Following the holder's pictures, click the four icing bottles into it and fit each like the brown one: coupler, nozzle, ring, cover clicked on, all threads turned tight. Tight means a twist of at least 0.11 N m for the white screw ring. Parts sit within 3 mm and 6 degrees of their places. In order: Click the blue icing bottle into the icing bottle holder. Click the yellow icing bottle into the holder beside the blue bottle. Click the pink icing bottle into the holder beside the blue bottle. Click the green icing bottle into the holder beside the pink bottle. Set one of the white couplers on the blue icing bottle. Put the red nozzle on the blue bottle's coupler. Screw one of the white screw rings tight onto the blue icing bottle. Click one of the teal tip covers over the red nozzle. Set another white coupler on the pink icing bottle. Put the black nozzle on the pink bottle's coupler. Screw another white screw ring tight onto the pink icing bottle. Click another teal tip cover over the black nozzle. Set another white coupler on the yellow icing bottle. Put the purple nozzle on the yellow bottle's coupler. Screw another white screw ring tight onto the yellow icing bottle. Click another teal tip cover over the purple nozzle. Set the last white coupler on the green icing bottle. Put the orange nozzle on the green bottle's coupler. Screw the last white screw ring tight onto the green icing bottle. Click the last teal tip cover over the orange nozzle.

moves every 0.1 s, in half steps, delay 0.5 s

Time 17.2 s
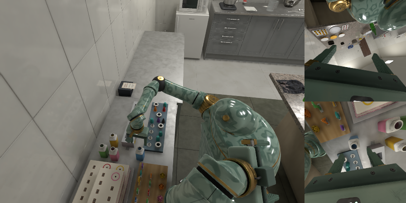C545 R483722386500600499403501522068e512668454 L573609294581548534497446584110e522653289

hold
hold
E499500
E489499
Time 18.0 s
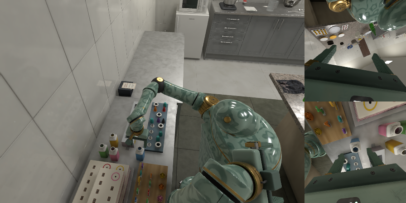C545 R483722384500600499402501521068e511668451 L574609293580548535496446584110e523653286

E358490
E345489
E341489
E347490
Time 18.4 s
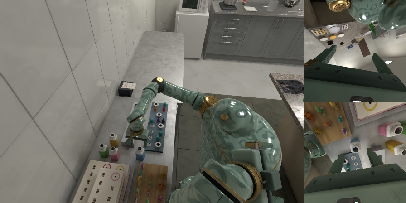C545 R483722384500600499402501521068e511668451 L574609293580548535496446584110e523653286

E362491
E384492
E414494
E448496
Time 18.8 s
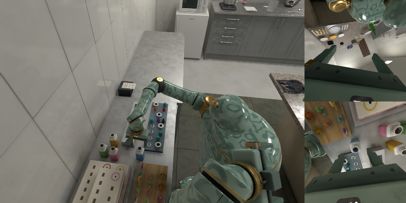C545 R483722384500600499402501521068e511668451 L574609293580548535496446584110e523653286

hold
hold
hold
hold
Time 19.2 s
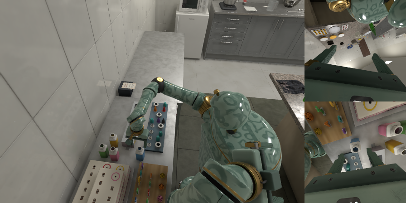C545 R483722384500600499402501521068e511668451 L574609293580548535496446584110e523653286

hold
hold
R503518506500502500500
R506536511
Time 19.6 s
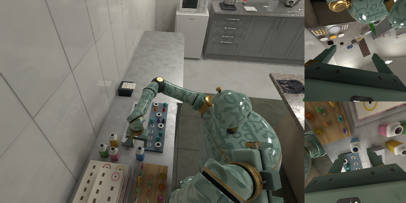C545 R483722384500600499402501521068e511668451 L574609293580548535496446584110e523653286

R507542513501504501500
R504536510501504501500
R503522506
hold
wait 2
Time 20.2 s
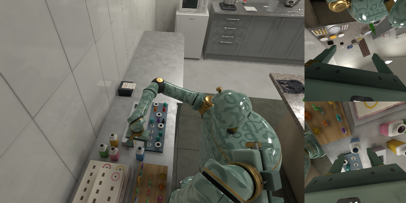C545 R483727386500600499403500523068e511671453 L574609293580548535496446584110e523653286

R501528499500502500500
R501556499
R501564499
R500554500
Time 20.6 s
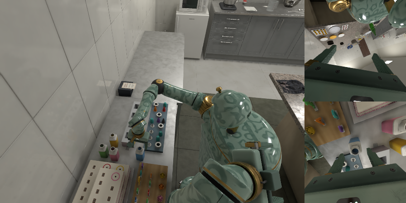C545 R484731387500600500403500524068e511673453 L574609293580548535496446584110e523653286

R501534501
R501516501500500500471
hold
hold
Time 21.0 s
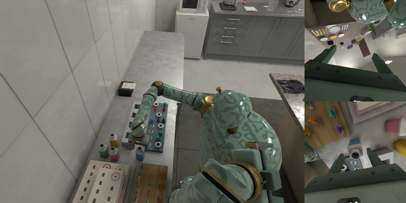C545 R484739387500600500403500525068e510676453 L574609293580548535496446584110e523653286

hold
R501496499
R501478499500504500500
R499454504500512500500
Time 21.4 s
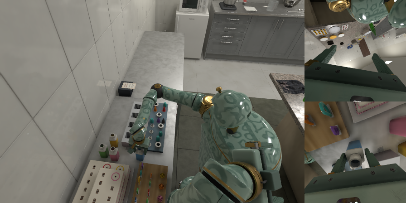C545 R483745387500600500403500525044e510681453 L574609293580548535496446584110e523653286

R494430523499532501500
R490416547499554501500
R482430573500566500500
R475452592501568499500
R471472602501568499500
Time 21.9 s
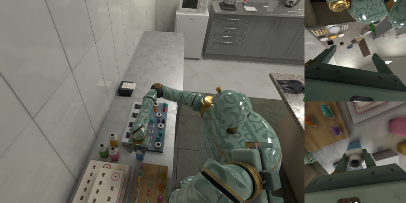C545 R483741387500600500404500529044e510678453 L574609293581548535496446584110e523653286

R469484606500568500500
R471496607501566501500
R471502607501566501500
R471510604500566500500
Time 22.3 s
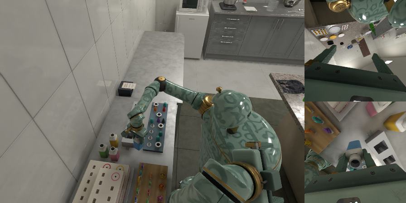C545 R480727401500600499426501567044e516673463 L574609293580548535496446584110e523653286

R472516597500566500500
R480516573503558500500
R487512547503548500500
R494506520500528500500
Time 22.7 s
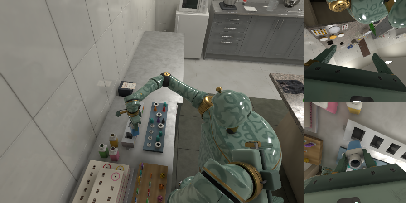C545 R474725421500600499462501592044e523673472 L574609293580548535496446584110e523653286

R499500504
hold
hold
R500502500501498501500
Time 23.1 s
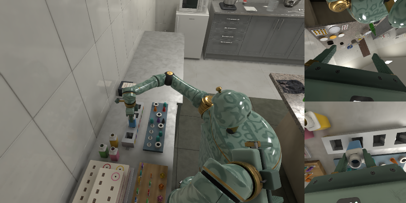C545 R468729440500600499511501599044e529677479 L574609293580548535496446584110e523653286

R497510500
R499524499
R500538500
R500544500
R503544500
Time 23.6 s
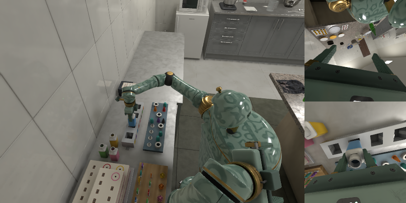C545 R468729441500600499515501599045e529677479 L574609293580548535496446584110e523653286

R503532500
R501522501
R500524500
R500532500
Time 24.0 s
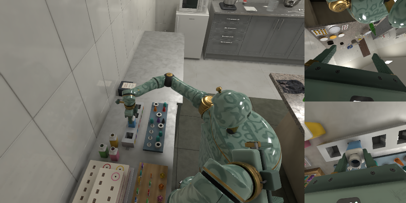C545 R467737441500600499515501599046e529681479 L574609293580548535496446584110e523653286

R500534500
hold
R501532501
hold
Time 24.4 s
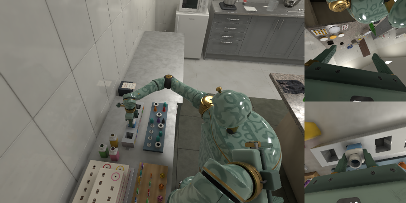C545 R467742441500600499515501599046e528683479 L575609293580548535496446584110e523653286

R501530501
R501522501
R503512500
R503502500
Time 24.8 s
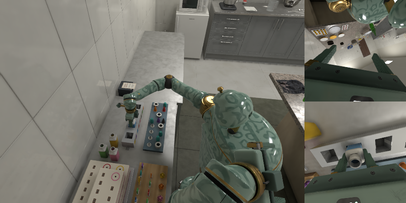C545 R467743441499600500515501599046e528683479 L575609293580548535496446584110e523654286

R503494500
R501492499
hold
R501490499
hold
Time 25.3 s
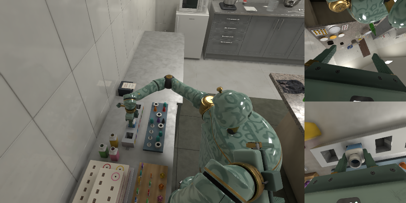C545 R467743441499600500515501599046e529683479 L575609293580548535496446584110e523653286

hold
R501492499499500499514
hold
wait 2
R501492501501500499500
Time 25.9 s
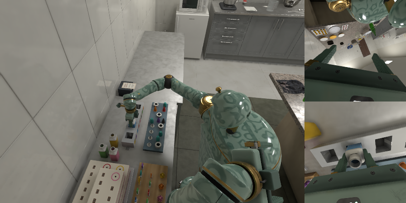C545 R467743441499600500515501599046e529683479 L574609293580548535496446584110e523653286

R503474500
R503448500
R503424500
R489422486499498501508
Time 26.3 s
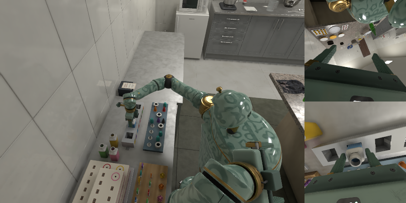C545 R467741441499600499515501599060e529683479 L574609293580548535496446584110e523653286

R465442462499494504500
R448466442501492507500
R441486432501492507500
R438498429500492508500
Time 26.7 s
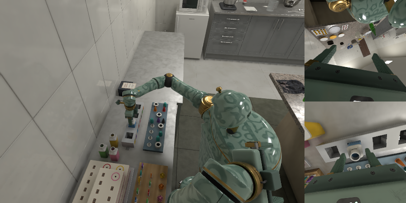C545 R468731441499600500515501599060e529678479 L574609293580548535496446584110e523653286

R437506430501492510500
R438514432501492510500
R440524433501492510500
R452530446500492508500
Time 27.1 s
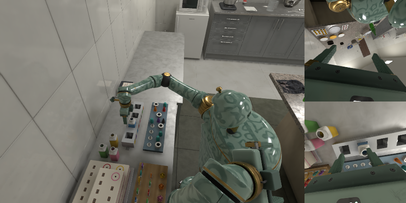C545 R458723430496600499510501600068e520674469 L574609293580548535496446584110e523653286

R469528466500492508500
R485520484
R494510494
hold
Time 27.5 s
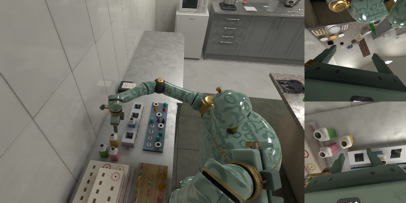C545 R446725417491600500505501600068e513675458 L574609293580548535496446584110e523653286

hold
hold
hold
R501528501
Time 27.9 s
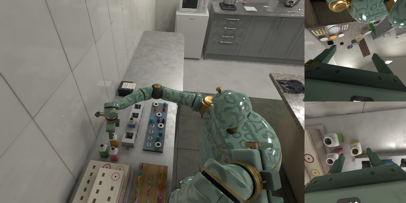C545 R440730410486599499500501600068e508678448 L574609293580548535496446584110e523653286

R501558501500498500500
R501566501
R500554500
R501534499
R501516499
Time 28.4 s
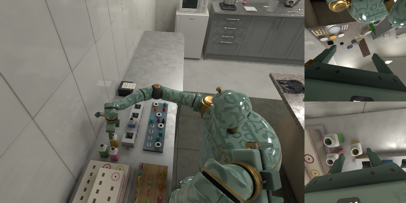C545 R440732410486599499500501600068e508680449 L574609293580548535496446584110e523653286

hold
hold
R501498501500500500471
hold
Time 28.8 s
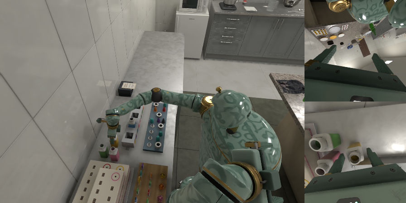C545 R439744410486599499500501600068e508686448 L574609293580548535496446584110e523653286

hold
hold
R500496500
R501480499
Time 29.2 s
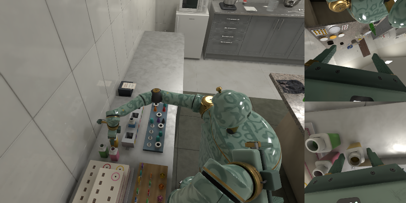C545 R439745410486599499500501600068e508686448 L574609293580548535496446584110e523653286

R503456500
R513428504500506503500
R527412510499510501500
R551422517500510500500
R573446523501510499500
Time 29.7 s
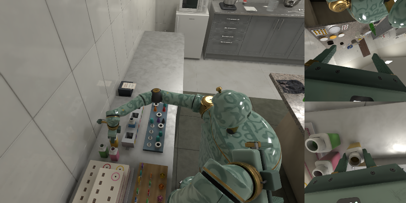C545 R439745410486599499500501600044e508686448 L574609293580548535496446584110e523653286

R586478530500512497500
R586504530499512499500
R565516523499508499500
R542518514500506497500
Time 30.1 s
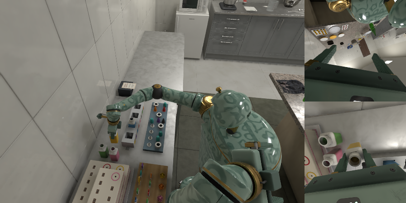C545 R443729412485599499504501600044e511677455 L574609293581548535496446584110e523653286

R523512506501504499500
R508504500500502500500
R503498500
hold
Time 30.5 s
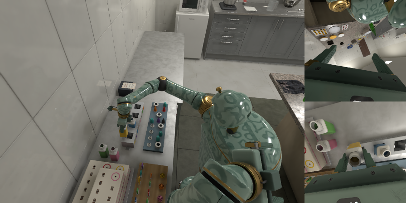C545 R459726417485599501511501599044e518676467 L574609293580548535496446584110e523653286

hold
hold
R500506500
R500516500
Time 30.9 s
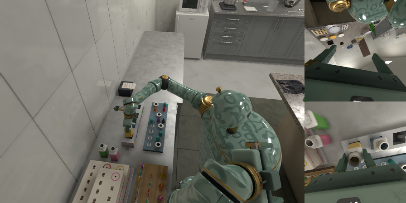C545 R464729419486599501515501599045e521678471 L574609293580548535496446584110e523653286

R500528500
R501538499500500500504
R501544499
R500542500
R501530501
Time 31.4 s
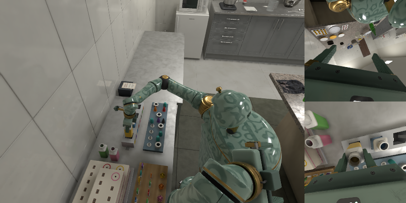C545 R464730419486599501515501599046e521679471 L574609293580548535496446584110e523653286

R503520500
R500522500
R500530500
R499534501
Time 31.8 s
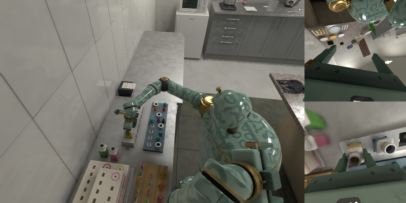C545 R464737419486599501515501599046e521682471 L574609293580548535496446584110e523653286

hold
hold
hold
R501522501
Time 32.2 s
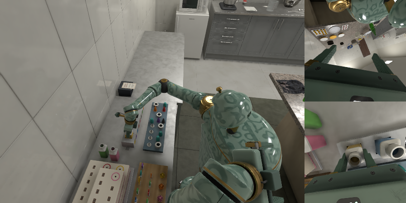C545 R464742419485599501515501599046e521685470 L575609293580548535496446584110e523653286

R501512501
R501502501
R501494501
R501492501
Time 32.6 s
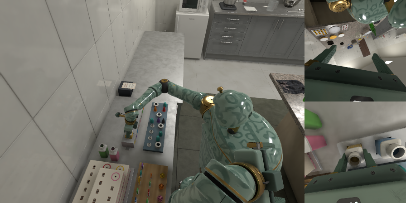C545 R464742419485599501515501599046e521685470 L575609293580548535496446584110e523654286

hold
hold
hold
hold
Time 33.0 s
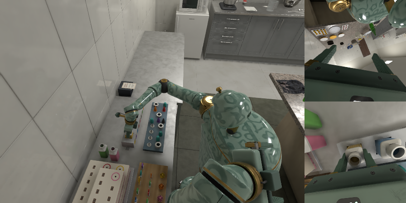C545 R464742419485599501515501599046e521685471 L574609293580548535496446584110e523653286

R501492501501500499514
hold
R503494500
hold
R501490499
R501474499
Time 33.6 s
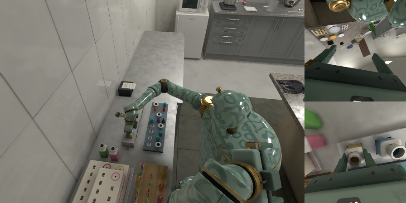C545 R464742419485599501515501599058e521685471 L574609293580548535496446584110e523653286

R501448499
R503424500
R494420489
R480432466500502500500
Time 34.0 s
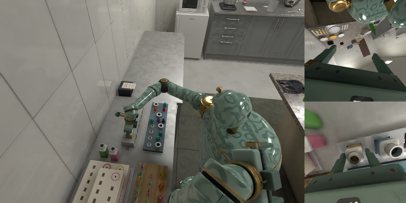C545 R464741419486599502515500599060e521684470 L574609293580548535496446584110e523653286

R468456445500504500508
R458484429
R454506425500502500500
R453518423
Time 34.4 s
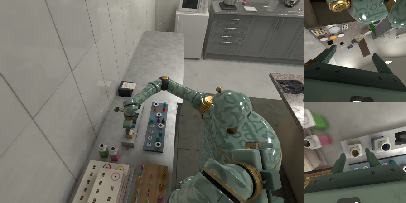C545 R464727418486599502515500599060e520677470 L574609293580548535496446584110e523653286

R455526426499504501500
R457532428
R464530440
R476524459501502501500
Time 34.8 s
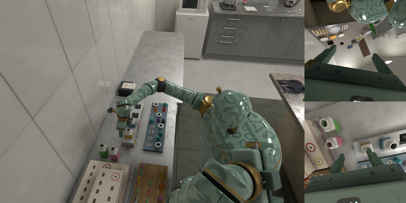C545 R455722404486599502517500599068e511674455 L574609293580548535496446584110e523653286

R487516479
R496508493
hold
R500500500499500501500
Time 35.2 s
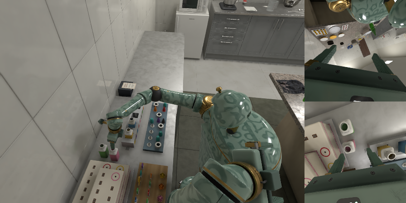C545 R447727390487599502518501598068e506676441 L574609293580548535496446584110e523653286

hold
hold
R500528500500498500500
R500556500
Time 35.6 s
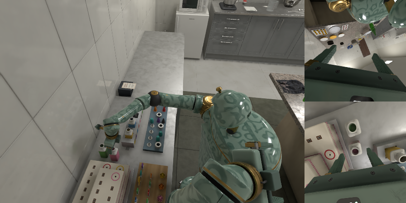C545 R444730386487599502519500598068e504678434 L574609293580548535496446584110e523653286

R500564500500498500500
R500554500
R501534501
R501516501
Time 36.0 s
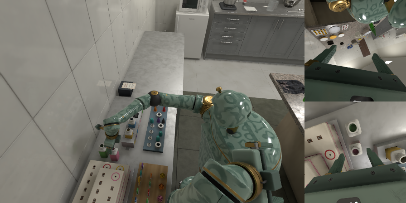C545 R444731386486599502519501598068e504679434 L574609293580548535496446584110e523653286

hold
R501500499
R501498499500500500471
hold
